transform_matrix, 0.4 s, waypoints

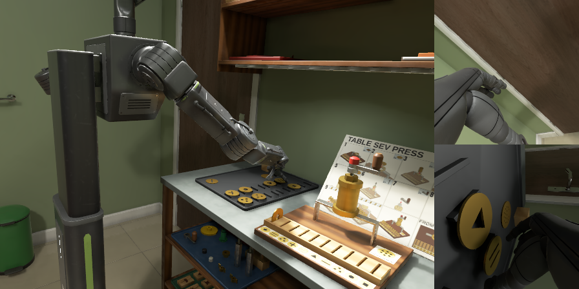R 689 -140 870, 70 -11 -71, 17 99 1, 41, tips 12 2 105, 13 76 105, 5 36 63, -8 34 56, -18 33 50. L 294 609 1241, 31 14 -94, -85 -40 -34, 81, tips 13 10 103, 18 -89 104, 3 -90 105, -11 -90 102, -24 -88 86. Base. Camera -287 -917 1304, 60 76 -24, 79 -60 6
right matrix: -0.695 0.171 0.698 0.689 0.128 0.985 -0.114 -0.140 -0.707 0.010 -0.707 0.870; gripper: 0.041; thumb: 0.012 0.002 0.105; index: 0.013 0.076 0.105; middle: 0.005 0.036 0.063; ring: -0.008 0.034 0.056; little: -0.018 0.033 0.050
left matrix: 0.422 -0.853 0.308 0.294 -0.907 -0.397 0.141 0.609 0.001 -0.339 -0.941 1.241; gripper: 0.081; thumb: 0.013 0.010 0.103; index: 0.018 -0.089 0.104; middle: 0.003 -0.090 0.105; ring: -0.011 -0.090 0.102; little: -0.024 -0.088 0.086
base: 0.000 0.000 0.000

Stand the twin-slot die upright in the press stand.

right matrix: -0.699 0.173 0.694 0.689 0.125 0.985 -0.119 -0.139 -0.704 0.003 -0.710 0.858; thumb: 0.012 0.003 0.105; index: 0.013 0.075 0.105; middle: 0.005 0.036 0.062; ring: -0.008 0.034 0.055
left matrix: 0.421 -0.853 0.308 0.294 -0.907 -0.397 0.141 0.609 0.002 -0.339 -0.941 1.241
